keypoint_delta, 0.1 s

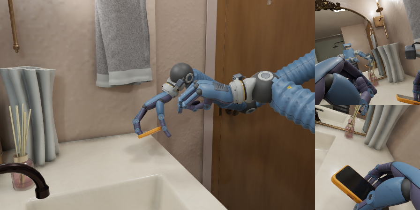R -14 312 873, 0 92 -38, -99 5 12, 82, tips 15 -6 143, 23 91 143, 6 90 142, -11 91 138. L 68 197 751, -67 65 35, 74 57 35, 0, tips 22 -47 90, 15 -42 142, 7 -34 81, -9 -32 71. Camera 389, 0 23 97, 100 2 0

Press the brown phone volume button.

R509509513472515520500495500t500527504i498475497m500487498r500494500 L502495481507504506506506504t500500500i500500500m500500500r500500499
